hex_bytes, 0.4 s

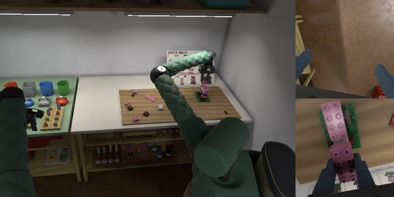R 492 922 1568, -1 100 0, -99 -1 -10, 30. L -474 745 713, 0 100 0, -18 0 -98, 110. Base. Camera 1071, 3 58 81, 100 -6 0

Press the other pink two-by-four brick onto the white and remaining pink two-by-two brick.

8077F088F800800800CF87F77FF808800800800000800800800
